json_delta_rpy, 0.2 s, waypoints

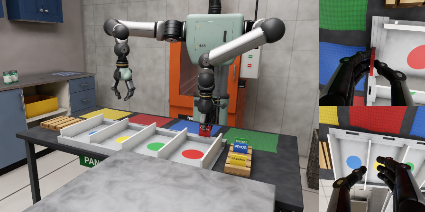R 398 -422 191, 0 0 -100, 1 100 0, 24, tips 0 -22 145, 23 20 147, 0 20 146, -23 20 147. L 415 -5 71, -9 2 -100, 97 -22 -9, 1, tips 0 11 144, 23 -8 146, 0 -8 146, -23 -8 146. Base. Camera 1557 53 460, -94 -23 -25, -24 97 1

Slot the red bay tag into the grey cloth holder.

{"right": {"position": {"x": 0.2, "y": 0.1, "z": 0.0}, "thumb": {"thumb_x": 0.0, "thumb_y": -0.3, "thumb_z": 0.0}, "index": {"index_x": 0.0, "index_y": -0.1, "index_z": 0.1}, "middle": {"middle_x": 0.0, "middle_y": 0.3, "middle_z": 0.1}, "ring": {"ring_x": 0.0, "ring_y": -0.1, "ring_z": 0.0}}, "left": {"position": {"x": 0.4, "y": -0.2, "z": -4.7}, "rotation": {"roll": 0.0, "pitch": -0.1, "yaw": 0.0}, "grip": 0.00, "thumb": {"thumb_x": 0.0, "thumb_y": -28.1, "thumb_z": -17.0}, "index": {"index_x": 0.0, "index_y": 17.4, "index_z": -8.5}, "middle": {"middle_x": 0.0, "middle_y": 17.5, "middle_z": -8.5}, "ring": {"ring_x": 0.0, "ring_y": 18.0, "ring_z": -9.0}}, "base": {"forward": 0.0, "left": 0.1, "turn_left": 0.0}}
